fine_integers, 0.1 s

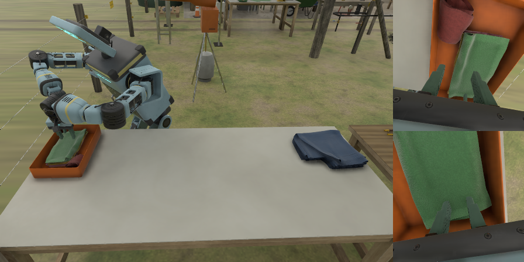R 421 -55 70, 7 8 -99, 74 -67 0, 30. L 478 138 163, -10 -13 -99, 74 -67 1, 50. Base. Camera 730 1313 931, -58 -57 -58, -71 71 1
42107,-5507,7017,-28252,-12542,-1579,2991,47765,13799,16262,27893,12416,-2301,5001,0,0,0

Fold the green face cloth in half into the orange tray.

42503,-5804,5317,-28298,-12517,-1603,2991,47738,13845,16277,27891,12411,-2302,5001,0,-3,-1
